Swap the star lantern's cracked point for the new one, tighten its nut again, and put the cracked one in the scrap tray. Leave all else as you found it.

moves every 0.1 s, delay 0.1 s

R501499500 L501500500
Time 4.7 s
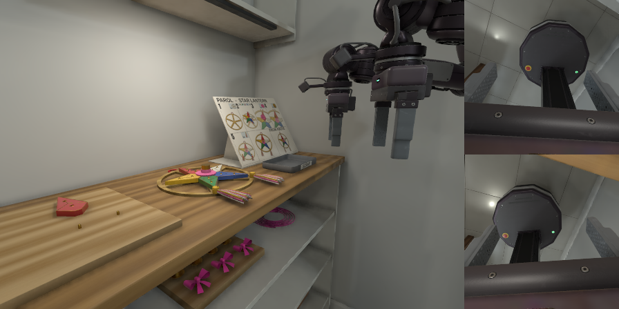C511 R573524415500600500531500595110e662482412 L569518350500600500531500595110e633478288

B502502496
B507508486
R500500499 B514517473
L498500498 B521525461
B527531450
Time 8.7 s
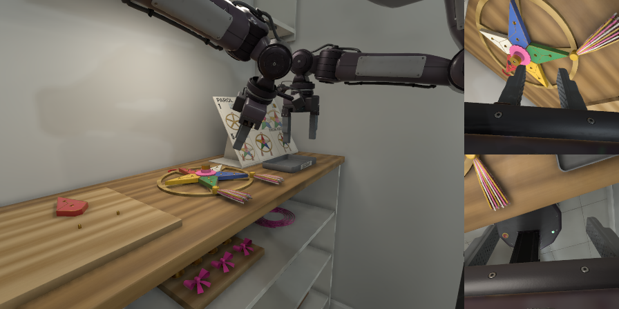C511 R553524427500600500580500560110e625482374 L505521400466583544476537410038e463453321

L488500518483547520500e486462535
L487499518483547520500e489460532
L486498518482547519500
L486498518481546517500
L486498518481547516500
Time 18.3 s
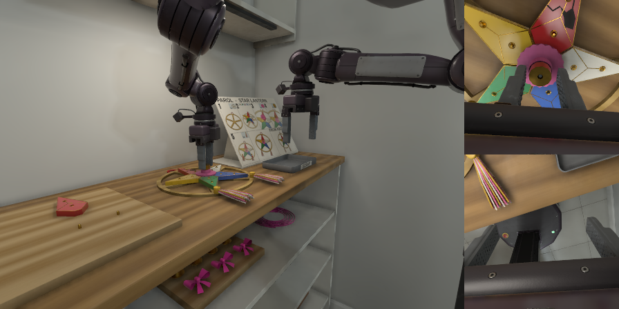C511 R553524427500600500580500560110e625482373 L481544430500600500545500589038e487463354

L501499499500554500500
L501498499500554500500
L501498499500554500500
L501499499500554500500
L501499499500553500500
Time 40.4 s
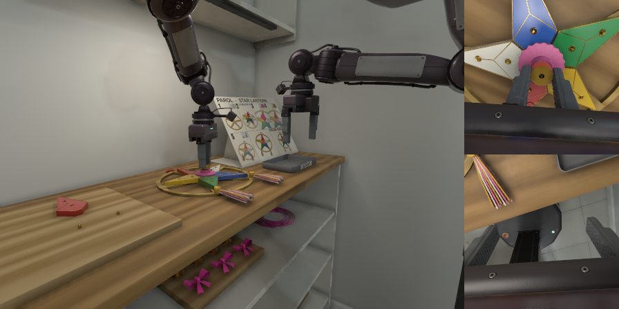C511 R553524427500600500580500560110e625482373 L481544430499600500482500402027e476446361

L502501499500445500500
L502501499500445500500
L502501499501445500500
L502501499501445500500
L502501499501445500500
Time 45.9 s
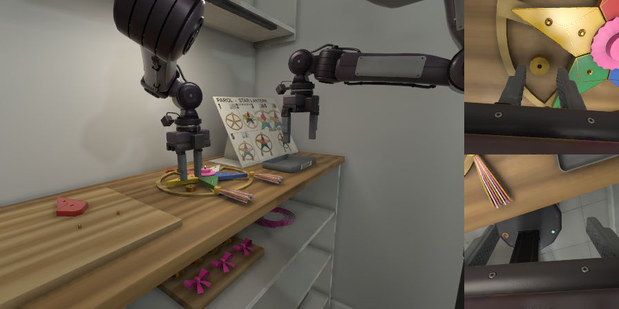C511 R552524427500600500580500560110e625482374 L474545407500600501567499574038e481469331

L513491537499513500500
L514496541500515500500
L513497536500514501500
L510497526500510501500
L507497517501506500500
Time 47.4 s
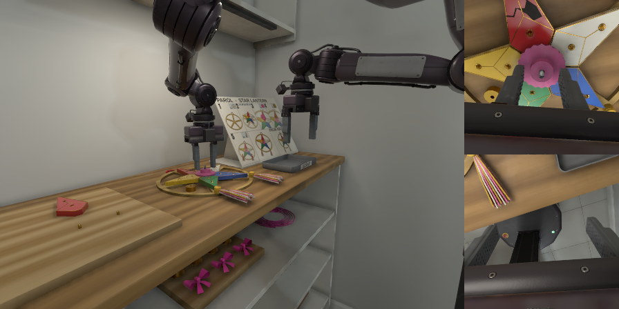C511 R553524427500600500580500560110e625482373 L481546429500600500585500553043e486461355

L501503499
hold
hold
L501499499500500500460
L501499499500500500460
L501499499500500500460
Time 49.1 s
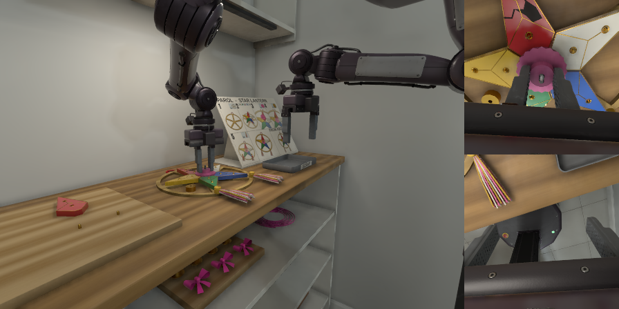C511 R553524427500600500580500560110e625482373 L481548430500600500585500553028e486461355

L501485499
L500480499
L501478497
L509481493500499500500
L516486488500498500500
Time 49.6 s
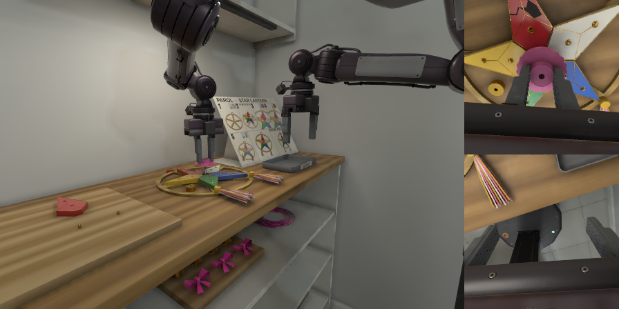C511 R553524427500600500580500560110e625482373 L481539429500600500585500553028e485461354

L520493486500497500500e498503492
L522500484500497500500e488495493
L523504482499497500500e486494493
L526507479499496499500e489497491
L530509478500496499500e491498491
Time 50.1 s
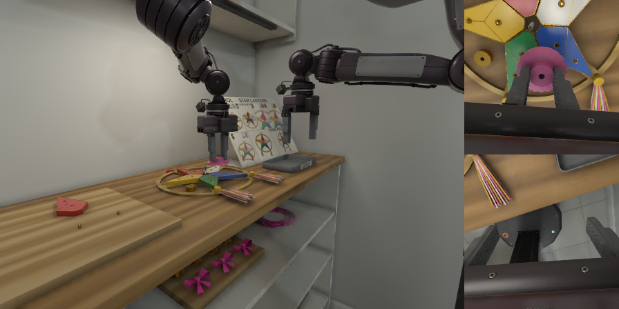C511 R553524427500600500580500560110e625482373 L493538421499600500582500558028e482462349

L524517483500497500500e494498494
L512524491e500501498
L503525497e503504500
L501522499
L500515500
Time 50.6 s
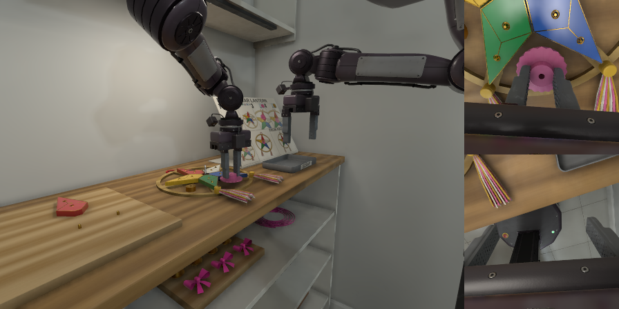C511 R553524427500600500580500560110e625482374 L501549415500600500579501561028e480462346

L500508499501500500515
L501503499
L501500499500500500500
hold
hold
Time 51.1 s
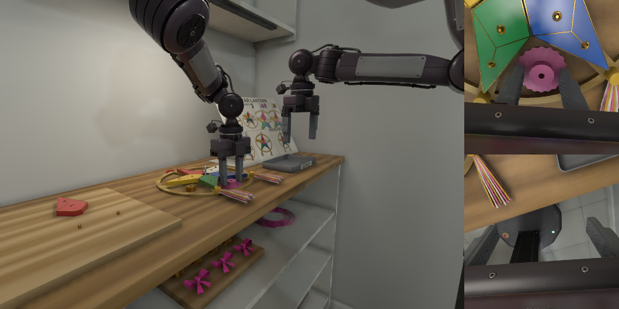C511 R553524427500600500580500560110e625482373 L501553415500600500579500561043e481463345

hold
R498498498503500501460 L500490499
R494495497506500502460 L500479499
R491493495510500503460 L499470498e492491501
R488492494512500504462 L494467495500499500523e484484502
R487493494513500504500 L478476487501498501500e473478493
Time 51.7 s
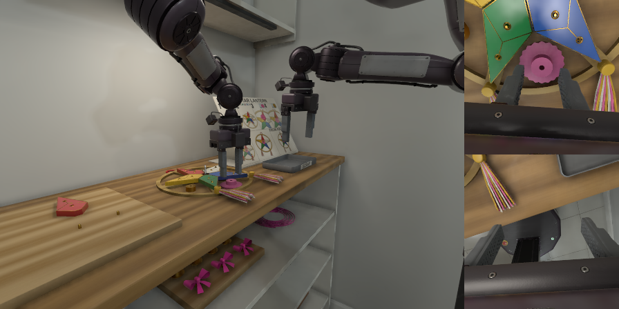C511 R550522426497600509580497560090e631481379 L501545415500600500579500561043e479461345

R485493494513500504500 L462488479501497502500e466474482
R484494494512500505500 L453495475501496502500e467473476
R483495494512500506500 L452498473502496501500e474479471
R483497495511499506500 L453499473502496501500e480485468
R483498497510499507500 L453498473502496502500
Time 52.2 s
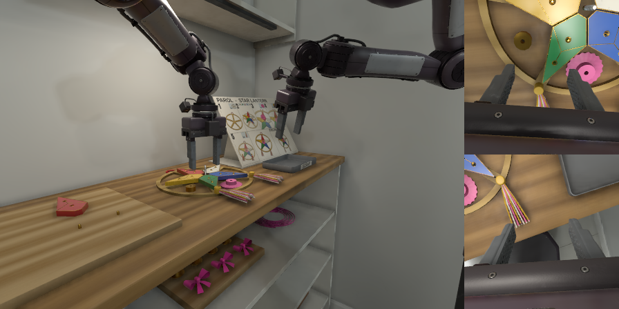C511 R541519423489594533580489558066e638475408 L481538405497600503576501566066e463449334

R481499498509499508500 L454497474502496502500
R479500500508499508500 L454498474502496502500
R476502501506498509500 L453498475502496502500
R473503503504498509500 L453499474502496502500
R471505505502497509500 L453498474502496503500
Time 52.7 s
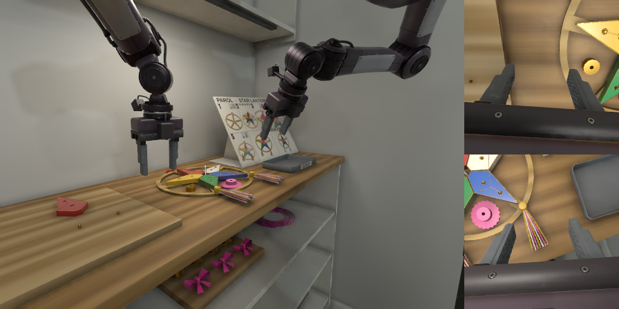C511 R530519423475584548581491558066e626465432 L454537390493600506570501571066e456442316

R469506506501496509500 L453498474502496503500
R467508507500496508500 L454498474502496502500
R465509509499495507500 L455499475502496502500
R463510510498494505500 L459506477502496502500
R462512510498494503500e479508491 L465513480502497502500
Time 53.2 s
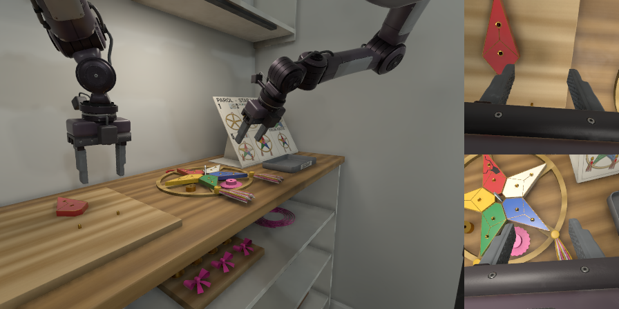C511 R511524427459578547577502563066e614462438 L428537376489599509565500576066e455436304

R461514510497493501500e474508489 L475515486501498501500
R459515511497492499500 L485513491501499501500
R460517511497491496500 L495507496
R460517510497491494500 L500501498
R464515508498491493500
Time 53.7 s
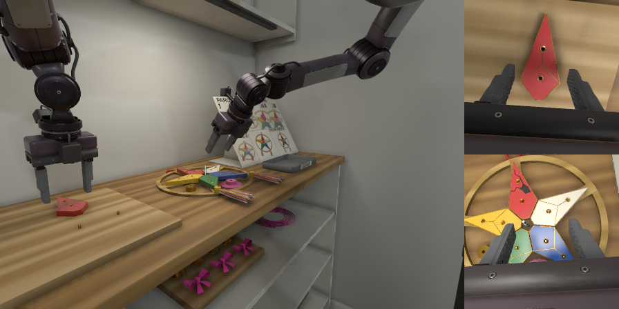C511 R488532433454581538568505573066e599466431 L415544369487598511562500579066e455437304

R469514506498492493500
R478510504498494495500
R488506502499496497500
R496501501
R501499500
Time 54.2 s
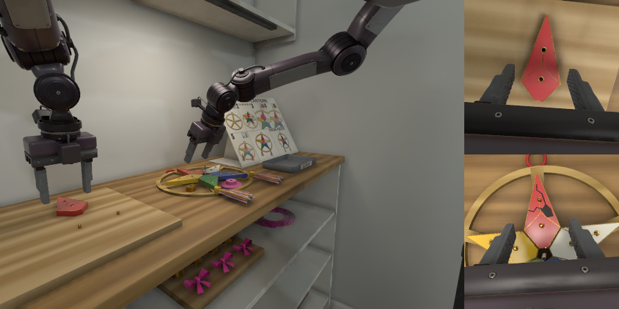C511 R472539436459586529558500581066e580463424 L415544369486598511562500579066e455437303

R502499500500500500500
hold
hold
hold
hold
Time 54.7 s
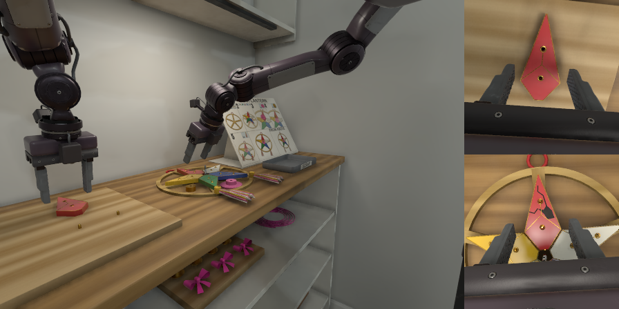C511 R471540436459587529558500581066e579463423 L415544369486598511562500579066e455437303

R503498500 L502498501
hold
hold
R502499499 L502499500
hold
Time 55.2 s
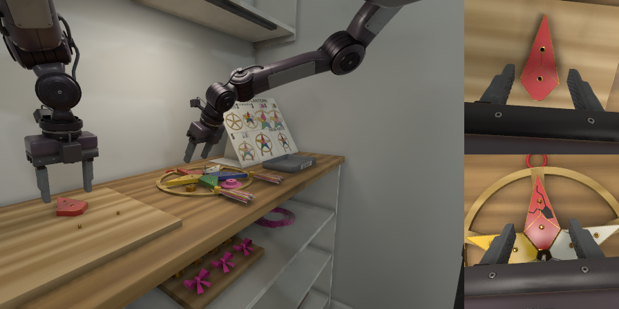C511 R472539436459587529558500581066e580463424 L415544369486598511562500579066e455437304

hold
R491513507 L499503500
R482525514 L498507500
R487522510 L498511500
R497515503 L500512500
R502509501 L503509500
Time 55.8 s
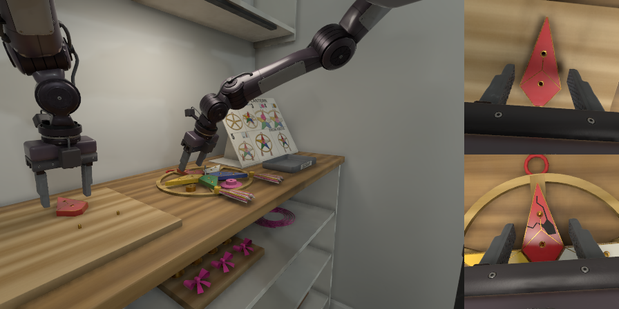C511 R466548440459587529558500582066e570460418 L414547369486598511562500579066e456439306

R504505500 L503505500
hold
R502499499
R501499499
R501499499500500500460 L501499499500500500460
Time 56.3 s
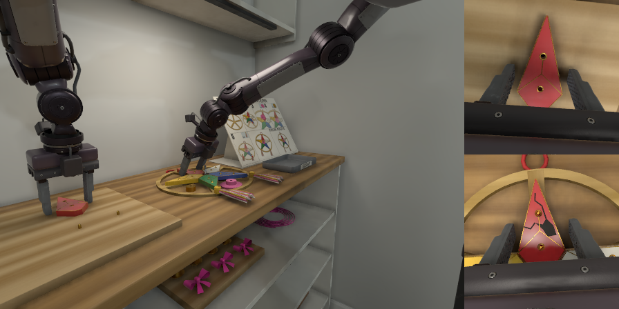C511 R467551440459587529558500581066e568460416 L414550369486598511562500579066e456441307

R502499500500500500460 L502499499500500500460
R503498500500500500460 L502499499500500500460
hold
R503499500500500500460 L502498500500500500460
R502499500500500500460 L501499500500500500490
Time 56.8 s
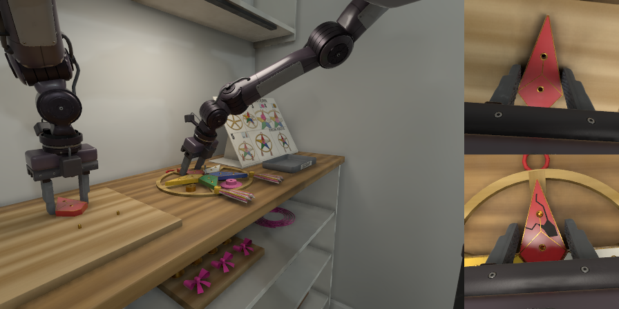C511 R466551440459587529558500582050e568460416 L414550369487598511562500578050e456441307

R502499500500500500490 L501499500500500500490
R502499500500500500490 L501499500500500500490
R502499500500500500490
hold
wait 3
R502492500
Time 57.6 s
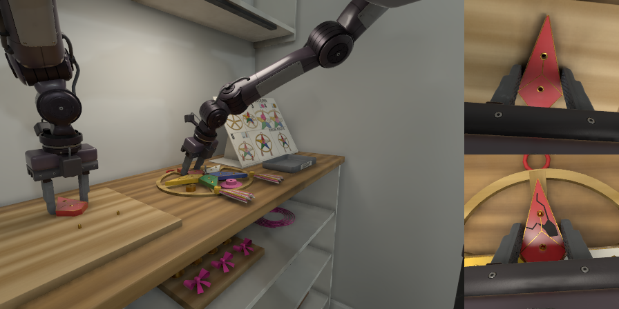C511 R466551440459587529558500582048e567459415 L414550369487598511562499578049e456441307

R502483500 L502497500
R502475499 L502487500
R504471498 L503477502
R515471494500498500500 L511475512
R527475489500496500500 L520478523
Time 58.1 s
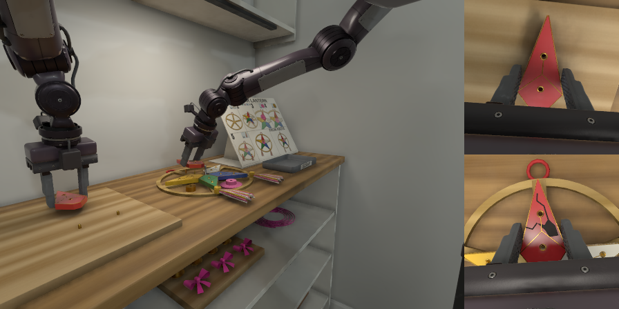C511 R467542440459587529558500582048e573461421 L414546370487598511562499579049e456439305

R539484485500494500500 L528486534
R547492483500493500500 L532495540499499500500e501508528
R550497481499492500500 L532499542e503510533
R550497482499491500500 L531499542500499501500e505511533
R551496486500491500500 L532500540e507511534
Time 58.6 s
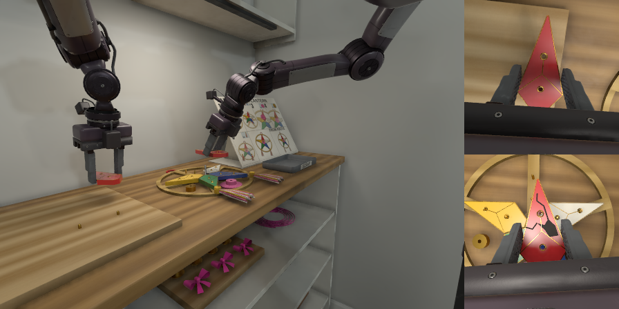C511 R488534432456587524548500588048e598467430 L428540389487599510561500579049e456441315

R552496493500490499500 L532500540501499500500e510511536
R552496503499489499500 L532499541e512509538
R550496513499489499500 L532499541500499500500
R547496522500489499500 L532499541
R544496528500489499500 L532498541
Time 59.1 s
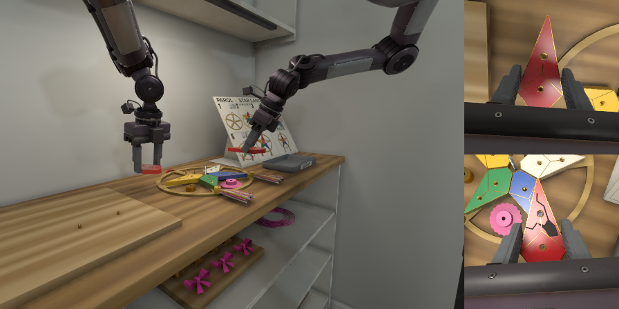C511 R515531432453587515531500595048e625461437 L445540412486598510560500580049e461446334

R543496530499489500500 L532499541500499500500
R542495531499489500500 L532500540
R542494530500489500500 L530502536
R541493530500489500500 L527506531501499501500
R541494530500489500500 L518511518
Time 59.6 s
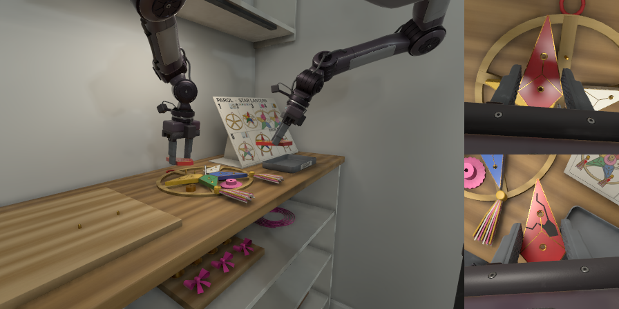C511 R539528449452587505510500600048e646446440 L462541435486599510559500581049e474448356

R540494530500489500500 L510514504
R538494528500490501500 L503510497
R535494525500491501500
R528495519500493501500 L500499498
R518497513500495500500
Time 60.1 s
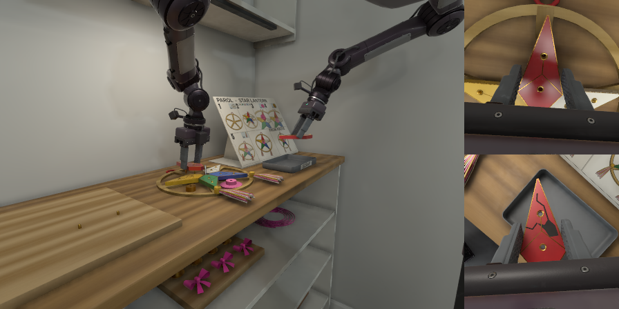C511 R561525466451587494489500599048e657433440 L467546440485598510558500582049e480450361

R509498506
R503499501
R500499499501500500500
hold
hold
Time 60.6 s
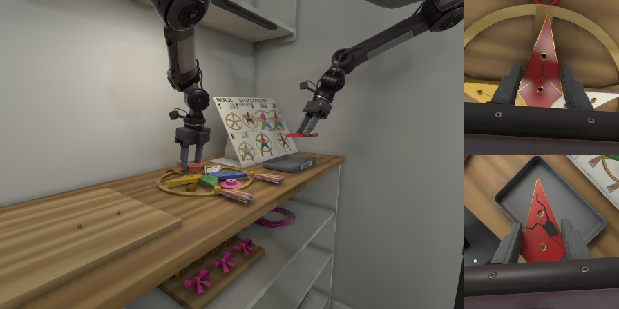C511 R566525470451587492485500599048e658431440 L467546440485598510558500581049e480450362

hold
R500499498 L500499497
R499500497 L499499496
hold
hold
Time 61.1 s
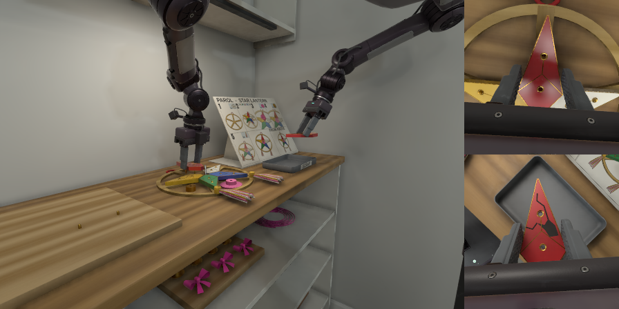C511 R565525469451587493485500599048e658431440 L467546440485598510558500581049e480450361

hold
hold
L501503498500499500500
L502506497
L502508497
L501510498
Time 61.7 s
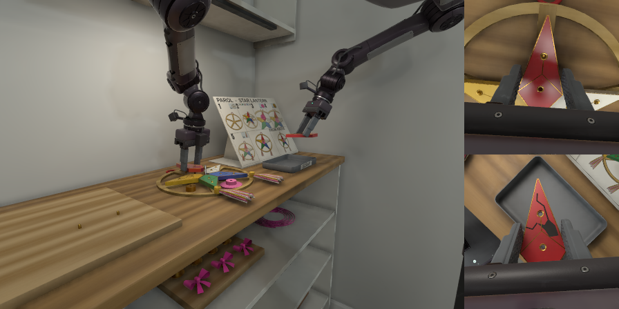C511 R565525469451587493485500599048e658431440 L467548439485598510557500582049e480450361

L500509498
L500505498500500500516
L500502498
hold
L500500498
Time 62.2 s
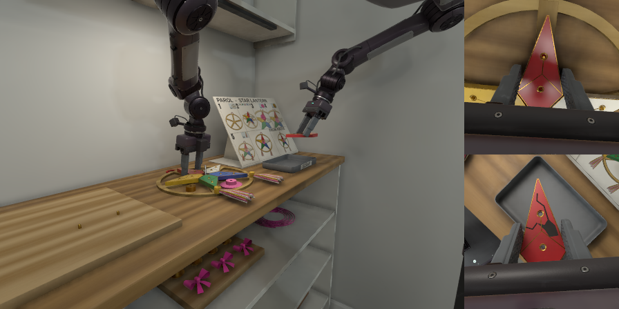C511 R565525469451587493485500599048e658431440 L468552439486598510557500582049e483451363

hold
hold
hold
hold
hold
hold
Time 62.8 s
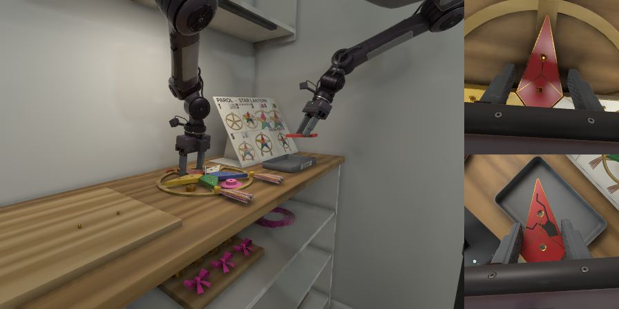C511 R565525469451587493485500599048e658431440 L468552439485598510557500582065e483451363

L500491498
L501482497e491494498
L504473495500500499500e486492495
L509471491499502498481
L523480481497506497500
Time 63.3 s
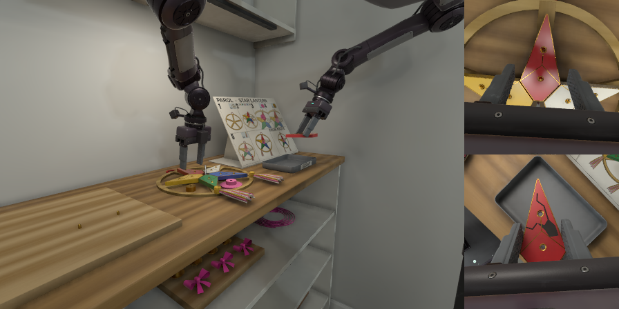C511 R565525469451587492485500599048e658431440 L469544438486599510558500582065e478450360

L537492471496510496500
L543500467495512496500
L543504467495512495500
L541509469495511495500e502509492
L537513471496510496500e503508494
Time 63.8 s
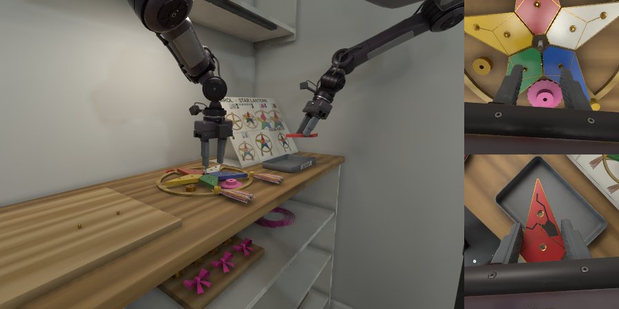C511 R566525469451587493485500599048e658431440 L489541423495600504572501569046e474454351

L529511478497507496500
L519507484498505497500
L509503492
hold
L500499499
